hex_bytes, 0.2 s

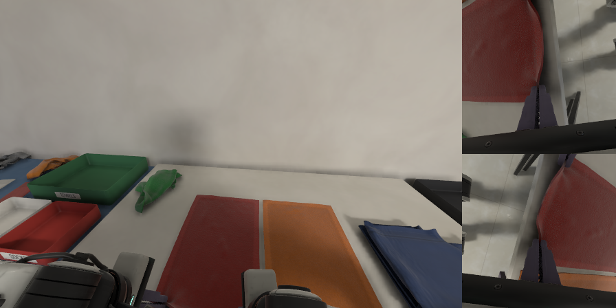R 21 470 195, -18 89 41, -1 -42 91, 3. L -157 469 222, 14 90 40, -12 42 -90, 3. Base. Head 0 26. Camera 1316, 0 44 90, 100 0 0

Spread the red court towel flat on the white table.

8008008007F88027FFBC9800800800800800800BC5800800800800800
